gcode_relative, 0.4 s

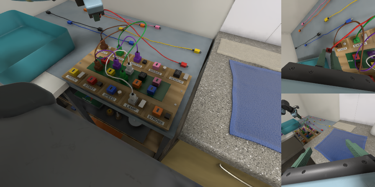R 413 -353 1101, 59 70 -40, 77 -64 1, 110. L 564 419 1033, 40 40 -82, -50 -66 -56, 17. Base. Head 28 55. Camera 192 34 1258, 51 27 -82, 47 -88 0

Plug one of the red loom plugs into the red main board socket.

T2 G91 G1 X-56.4 Y-29.7 Z-13.1 A-26.0 B-9.1 C16.8 S0.0
